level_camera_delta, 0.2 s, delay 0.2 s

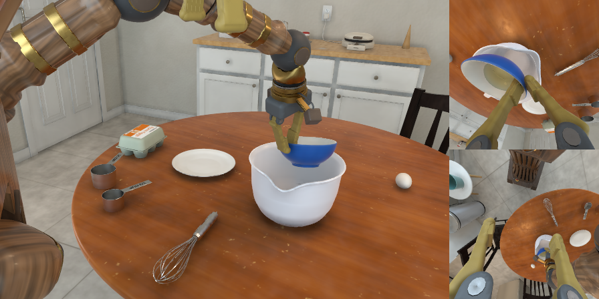R -15 36 431, 0 100 0, -39 0 92, 100. L 141 318 746, 10 97 23, -77 22 -60, 4. Camera 553, 1 41 91, 100 -3 0

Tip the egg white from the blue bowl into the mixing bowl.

R500500500500500500500 L500499500501500499497
